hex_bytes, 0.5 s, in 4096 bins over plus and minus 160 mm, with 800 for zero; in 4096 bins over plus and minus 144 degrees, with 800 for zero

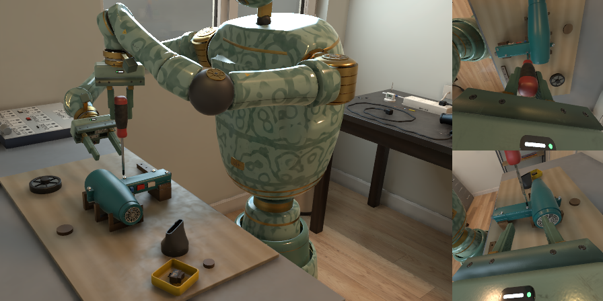R -295 466 1116, 56 42 -71, -78 -1 -62, 56. L -239 335 1046, -1 100 -1, -96 -1 -27, 29. Base. Camera 586, 1 37 93, 100 -4 0

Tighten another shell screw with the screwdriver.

8008008008008008007D78227F880C8048004B0FD4800800800
